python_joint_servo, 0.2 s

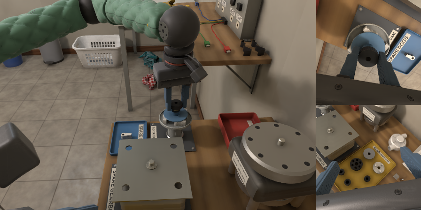R joints 53 30 -13 131 66 -106 173, 663 -169 254, 58 51 -64, 80 -49 34, 110. L joints 99 49 -88 107 -82 96 -16, 747 220 122, 0 0 -100, -97 -25 0, 33. Torso joints 465. Camera 701 -277 502, 0 79 -61, 100 -1 -2
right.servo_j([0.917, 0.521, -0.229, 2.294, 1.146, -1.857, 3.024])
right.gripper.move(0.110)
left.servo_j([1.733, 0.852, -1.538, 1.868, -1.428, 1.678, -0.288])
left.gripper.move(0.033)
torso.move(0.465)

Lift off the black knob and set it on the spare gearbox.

right.servo_j([0.915, 0.521, -0.229, 2.295, 1.146, -1.856, 3.024])
left.servo_j([1.753, 0.852, -1.565, 1.870, -1.421, 1.671, 0.210])
left.gripper.move(0.000)
torso.move(0.466)
